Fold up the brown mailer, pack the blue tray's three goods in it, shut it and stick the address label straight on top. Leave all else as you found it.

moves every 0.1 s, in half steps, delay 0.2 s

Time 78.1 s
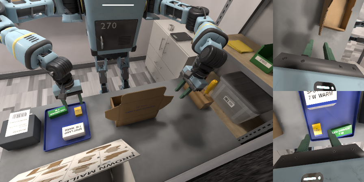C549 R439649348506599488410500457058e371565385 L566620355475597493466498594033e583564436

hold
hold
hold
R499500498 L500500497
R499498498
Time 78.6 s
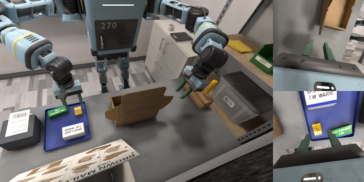C549 R439649348506599488410500457058e371565385 L566620355475597492466499594033e583564436

hold
hold
hold
R504526502500502500496
R507550502500504500500
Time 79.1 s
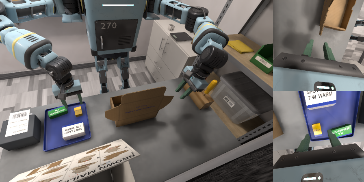C549 R438649348506599488410500457058e371565385 L567620355475597492466499594033e583564436

R507556502500504500496
R506548501
R501546502499500498496
R500542500e512512493
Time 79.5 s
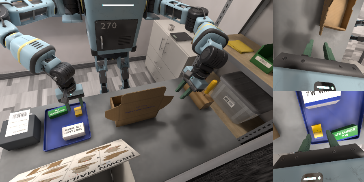C549 R440658348505599488409500459050e374569383 L566620354475597492466499594033e583564436

R500524500500500500500e511504494 Le497492500
R503508500
hold
hold
